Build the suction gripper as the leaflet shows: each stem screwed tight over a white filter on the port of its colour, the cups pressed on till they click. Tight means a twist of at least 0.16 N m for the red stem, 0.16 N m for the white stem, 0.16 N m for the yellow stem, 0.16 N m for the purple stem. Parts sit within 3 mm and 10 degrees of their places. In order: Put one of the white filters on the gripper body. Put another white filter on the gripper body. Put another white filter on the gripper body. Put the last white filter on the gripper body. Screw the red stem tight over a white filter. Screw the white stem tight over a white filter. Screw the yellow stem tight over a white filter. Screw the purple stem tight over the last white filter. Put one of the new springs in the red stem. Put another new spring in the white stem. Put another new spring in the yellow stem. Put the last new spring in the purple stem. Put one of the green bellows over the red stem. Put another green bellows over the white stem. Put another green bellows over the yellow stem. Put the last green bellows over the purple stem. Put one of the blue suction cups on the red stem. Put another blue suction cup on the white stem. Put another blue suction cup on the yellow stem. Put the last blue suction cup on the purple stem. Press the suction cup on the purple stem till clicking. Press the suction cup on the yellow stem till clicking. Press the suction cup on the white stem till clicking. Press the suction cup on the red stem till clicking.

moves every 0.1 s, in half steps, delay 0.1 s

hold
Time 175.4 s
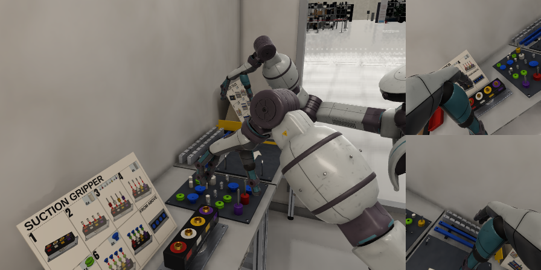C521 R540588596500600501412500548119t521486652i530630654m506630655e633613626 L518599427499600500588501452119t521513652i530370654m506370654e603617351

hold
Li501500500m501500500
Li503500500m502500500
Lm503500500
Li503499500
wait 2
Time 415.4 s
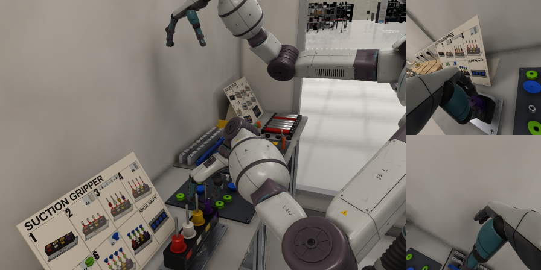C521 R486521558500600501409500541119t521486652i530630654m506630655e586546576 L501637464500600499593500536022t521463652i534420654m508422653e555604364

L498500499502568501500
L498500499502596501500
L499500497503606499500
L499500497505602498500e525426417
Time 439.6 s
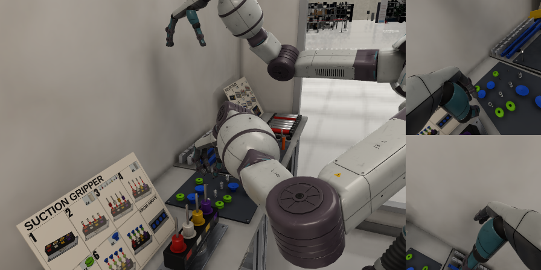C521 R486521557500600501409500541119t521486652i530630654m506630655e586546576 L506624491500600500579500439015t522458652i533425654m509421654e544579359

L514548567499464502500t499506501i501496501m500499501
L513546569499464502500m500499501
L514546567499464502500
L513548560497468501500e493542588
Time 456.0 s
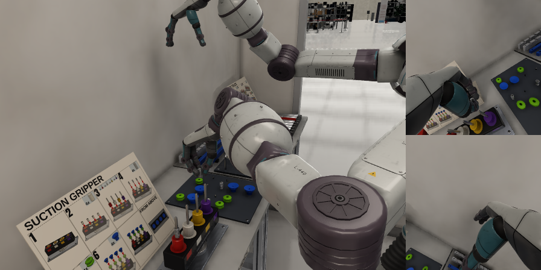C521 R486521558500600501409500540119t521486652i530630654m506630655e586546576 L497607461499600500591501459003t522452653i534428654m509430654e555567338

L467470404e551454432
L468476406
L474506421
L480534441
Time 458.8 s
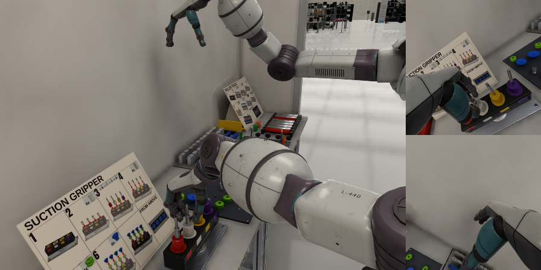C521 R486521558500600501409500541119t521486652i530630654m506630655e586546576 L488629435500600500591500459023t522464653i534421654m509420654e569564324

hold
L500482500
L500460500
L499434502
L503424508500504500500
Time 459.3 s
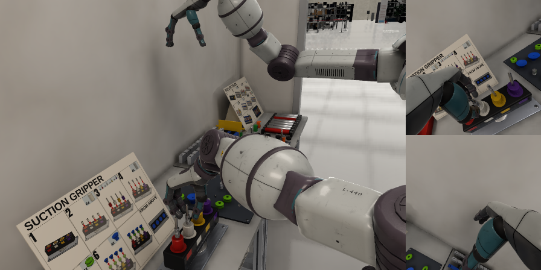C521 R486521558500600501409500541119t521486652i530630654m506630655e586546576 L488624435500600500591500459023t522464653i534421654m509420654e569562323

L507428535500514500500e484490510
L515450565500524500500e469506527
L519480589501530498500e456522543
L519504596501534498500
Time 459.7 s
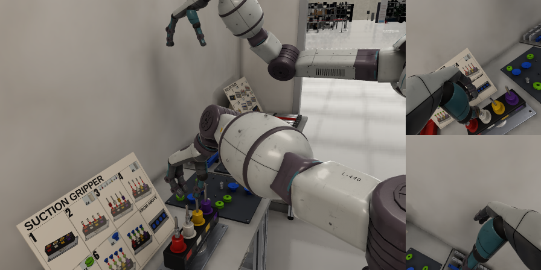C521 R486521557500600501409500541119t521486652i530630654m506630655e586546576 L491611444499600500585501448023t522464653i534421654m509420654e563563329

L520512599500536500500
L523510598500536500500
L524512596500536500500
L524512596502536501500
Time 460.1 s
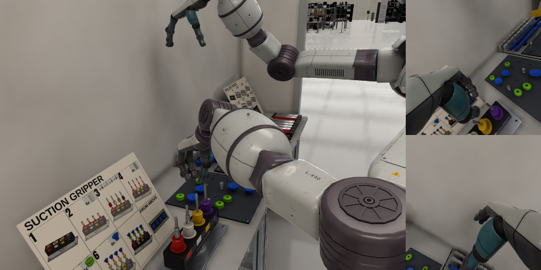C521 R486521558500600501409500541119t521486652i530630654m506630655e586546576 L495613463500600500572500430023t522464653i534421654m509420654e556569338

L523514598503536499500e458526568
L522514600501534498500
L521520597500534500500
L521534588502532501500
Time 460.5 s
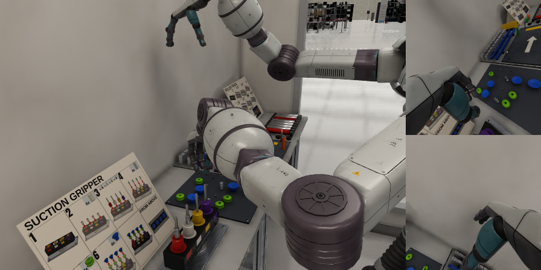C521 R486521557500600501409500541119t521486652i530630654m506630655e586546576 L500615483500600500551500414023t522464653i534421654m509420654e546575353

L515560561502522501500
L508584533502512501500
L504592511
L500582500e512526499
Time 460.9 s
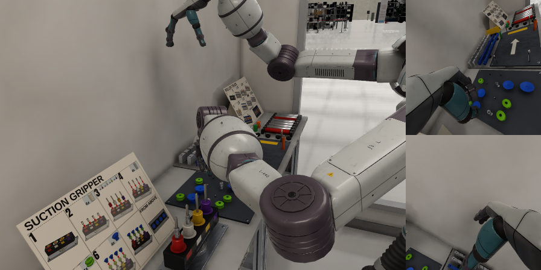C521 R486521558500600501409500541119t521486652i530630654m506630655e586546576 L503627498500600500536500407023t522464653i534421654m509420654e543583364

L501564498
L500542500500500500500
L502522501
L500508500
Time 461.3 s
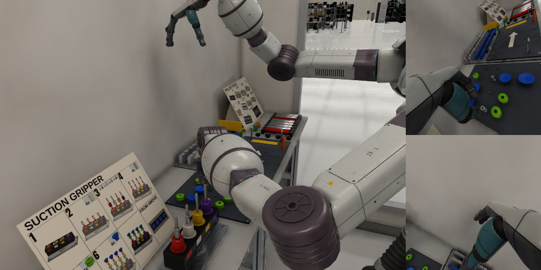C521 R486521557500600501409500541119t521486652i530630654m506630655e586546576 L503642498500600500535500406023t522464653i534421654m509420654e545588364

hold
hold
L501518498
L500540500
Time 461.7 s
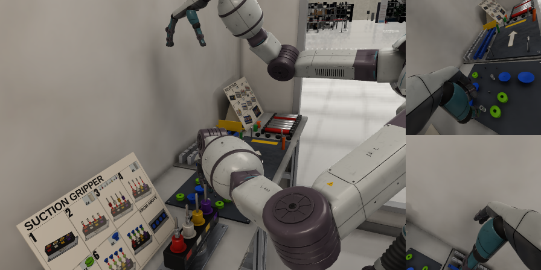C521 R486521558500600501409500541119t521486652i530630654m506630655e586546576 L503642498499600500535500406023t522464653i534421654m509420654e545588364

L500556500
L500558500
L500548500
L501534498
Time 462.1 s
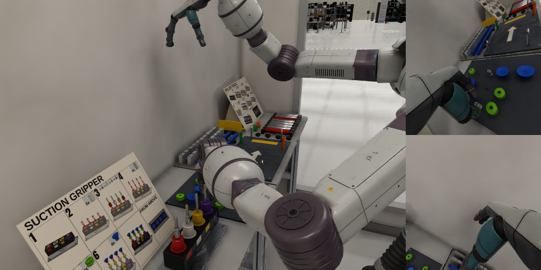C521 R486521558500600501409500541119t521486652i530630654m506630655e586546576 L503652498500600500535500406023t522464653i534421654m509420654e547592365

L500516500
hold
L500500500
hold
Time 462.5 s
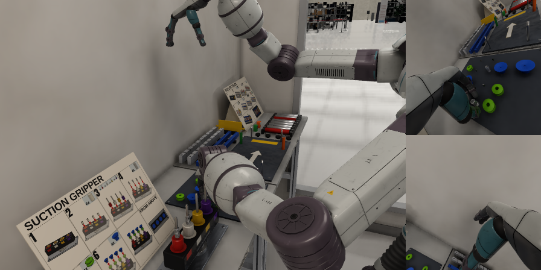C521 R486521558500600501409500541119t521486652i530630654m506630655e586546576 L503657497500600500535500406023t522464653i534421654m509420654e548594365

Lt500499500m500501500
L500500500t500496500i500504500m500505500
L500502500
Lt500496500i500504500m500505500
Lt500497500i500504500m500505500
Lt500497500i500504500m500505500
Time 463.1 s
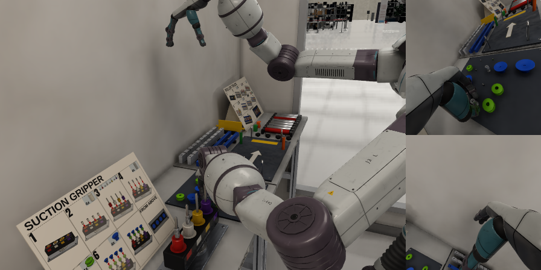C521 R486521558500600501409500541119t521486652i530630654m506630655e586546576 L503657497500600500535500406015t522460653i534424654m509425654e548594365

Lt500497500i500504500m500505500
Lt500497500i500504500m500505500
Lt499496500i500504500m500505500
Lt499500500i499500500m500501500
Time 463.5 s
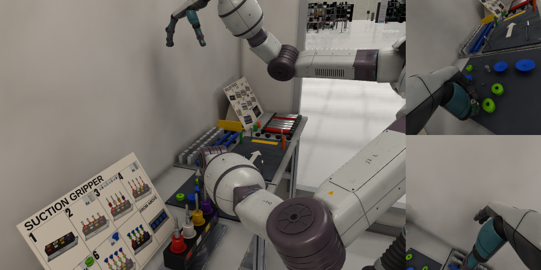C521 R486521558500600501409500541119t521486652i530630654m506630655e586546576 L503657497500600500535500406007t522457653i534428655m509431655e548594365

L500496500t500497499i499501499m500501499
L500478500t501493498i499503499m500502498
L498454499t501494498i500503499
L499426493500496500500t501494498i500504499
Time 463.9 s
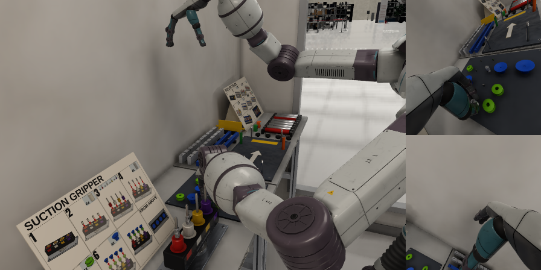C521 R486521558500600501409500541119t521486652i530630654m506630655e586546576 L503656497500600500535500406005t521456653i533429654m509432654e547594365

L499410484500492500500e490458480
L495400469500486500500e495452469
L491398455501480498500t500494499i499505499m500503499e502452461
L489406441501472498500t500493498e509454451
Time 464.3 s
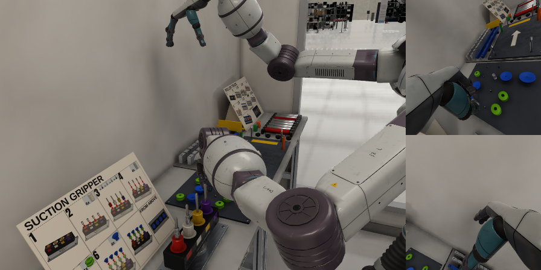C521 R486521558500600501409500541119t521486652i530630654m506630655e586546576 L502635493499600500542501409004t522455652i534429655m509433654e546583358

L488418429498468499500t501492498i499505498e516456445
L485428421498464499500e521458443
L484434419498462499500i499505498m499504499e526456443
L488444416498460499500t501492498e527460444
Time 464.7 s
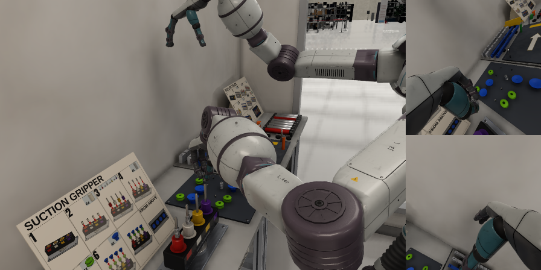C521 R486520558500600501409500540119t521486652i530630654m506630655e586546576 L499618478499600501563501422003t522455653i534430654m509433654e551574346

L487444418500460500500e528460447
L485444417498462499500
L484450419498464499500
L487480427497466501500
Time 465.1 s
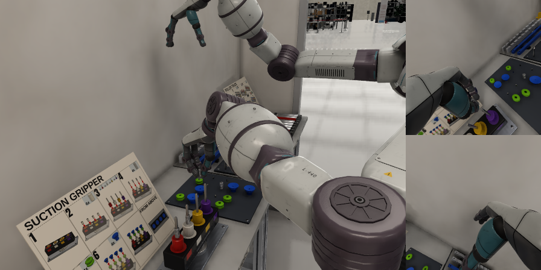C521 R486521558500600501409500541119t521486652i530630654m506630655e586546576 L496606460500600501582501443001t522454653i534430654m508434654e557566335

L490514439497470501500
L493534463498482499500
L495536487
L498526499
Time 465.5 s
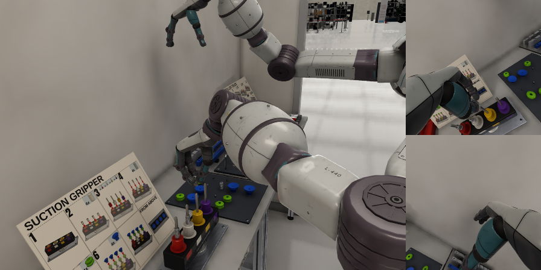C521 R486521557500600501409500540119t521486652i530630654m506630655e586546576 L495609449500600500591500458001t522454653i534430654m508434654e561565331

hold
hold
hold
L502508501
